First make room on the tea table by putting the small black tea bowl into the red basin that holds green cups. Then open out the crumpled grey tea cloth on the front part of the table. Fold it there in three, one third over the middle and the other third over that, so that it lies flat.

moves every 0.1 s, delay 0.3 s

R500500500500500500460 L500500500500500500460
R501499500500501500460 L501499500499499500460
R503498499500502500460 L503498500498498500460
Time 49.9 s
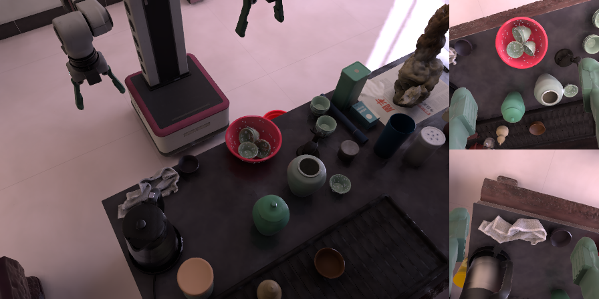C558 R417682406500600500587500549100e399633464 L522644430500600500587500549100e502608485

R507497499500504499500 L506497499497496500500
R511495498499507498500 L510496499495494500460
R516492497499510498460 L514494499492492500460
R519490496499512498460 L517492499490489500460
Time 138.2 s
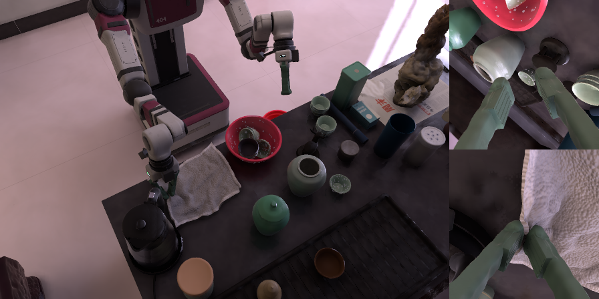C558 R457747365502595469584515552002e433711436 L551714437509568427526569568023e528727506

R526505517498502511500
R525512516500502509500
R523518515501501506500
R519521513501500503500
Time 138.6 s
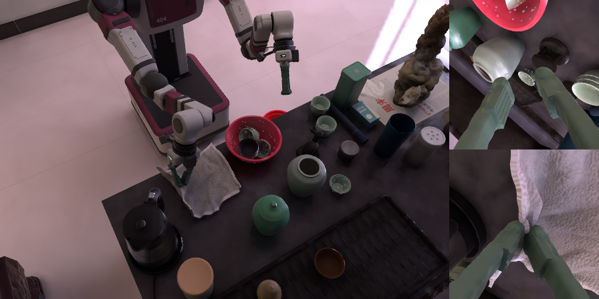C558 R468743372483591463581534548002e447708443 L551714437509568427526569568023e528727506

R514520510502500501500
R510516507
R506511504501500499500
R503507502
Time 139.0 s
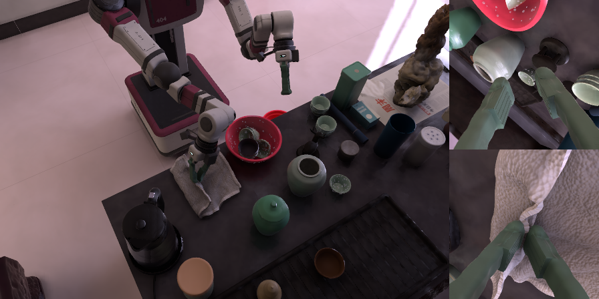C558 R478750378473589464577542547002e456702447 L551714437509568427526569568023e528727506

hold
hold
hold
hold
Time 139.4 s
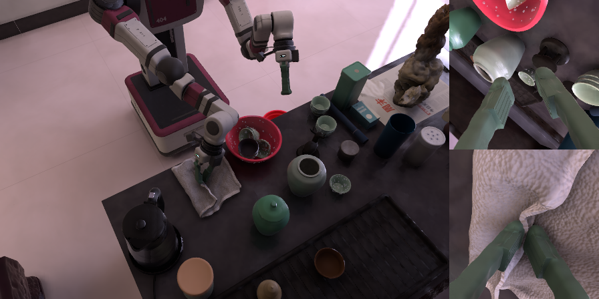C558 R481755380473590465578541548002e459698447 L551714437509568427526569568023e528727506

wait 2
R500499500500500499526
R501499501501500498500
R501498501502500497500
R502497502503500496500
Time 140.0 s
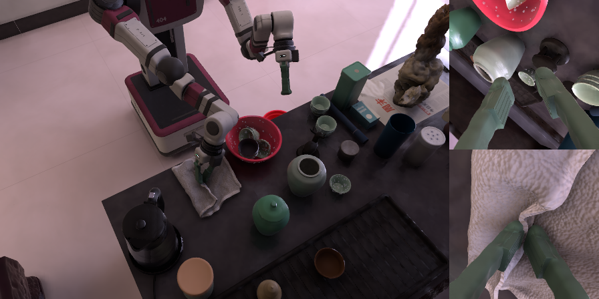C558 R481755380474590465578541548002e459698447 L551714437509568427526569568023e528727506

R505498503504500494500
R507498504505501492500
R509499506506501489500
R510500507506501488500
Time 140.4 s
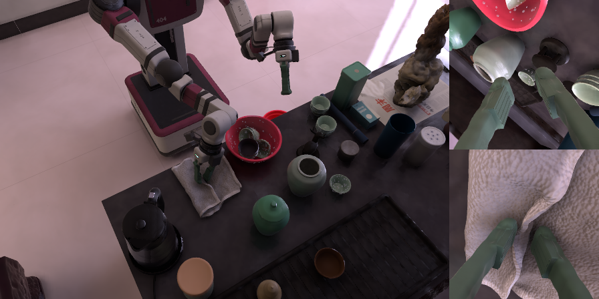C558 R482754381479593469580535549021e457700447 L551714437509568427526569568023e528727506

R511500508506501487500
R512499508507502486500
R510497508507502487500
R509495507507502489500
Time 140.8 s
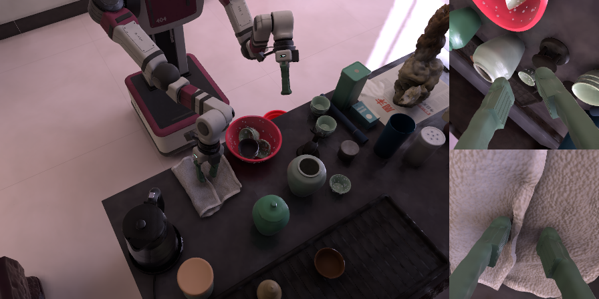C558 R486754384494597477585517550028e455703446 L551714437509568427526569568023e528727506

R506492506506503492500
R504491505505503494500
R502493504504502496500
R501495502502502498500
